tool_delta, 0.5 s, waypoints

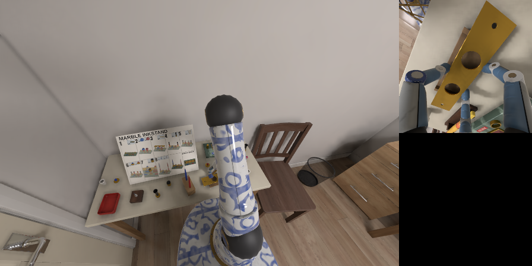R 118 754 394, 0 100 -1, -31 1 95, 65, tips 0 -40 147, 35 20 146, -35 20 147. Base. Camera 1599, 0 70 71, 100 0 0

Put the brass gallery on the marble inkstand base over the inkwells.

R500499491500500500486t500508498i498495499m502495499 B500500500
